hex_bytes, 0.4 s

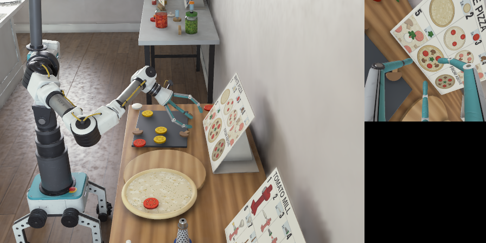R 53 950 1668, 78 62 -5, 26 -39 -88, 80, tips 0 -46 199, 40 23 200, -40 23 199. Base. Camera 1066, 0 50 86, 100 0 0

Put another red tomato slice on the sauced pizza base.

AED43392F9128B76FA8A4800800800800800800800800800800800800
